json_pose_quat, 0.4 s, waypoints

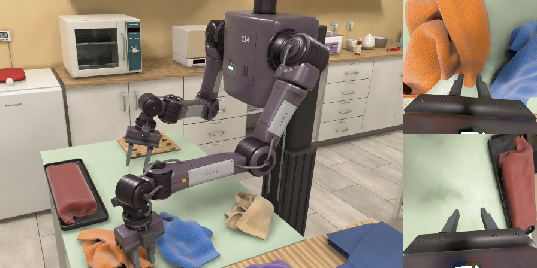R 446 -119 892, 26 0 -97, 93 -26 25, 50. L 559 278 818, -8 0 -100, -98 -21 7, 30. Base. Camera 793 1031 1482, -42 -82 -38, -89 45 2
{"right": {"position": [0.446, -0.119, 0.892], "rotation": [0.077, 0.787, 0.603, 0.104], "gripper": 0.050}, "left": {"position": [0.559, 0.278, 0.818], "rotation": [0.023, 0.776, -0.630, -0.030], "gripper": 0.030}, "base": [0.000, 0.000, 0.000]}

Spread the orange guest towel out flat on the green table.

{"left": {"position": [0.559, 0.278, 0.817], "rotation": [0.024, 0.776, -0.630, -0.029], "gripper": 0.024}}
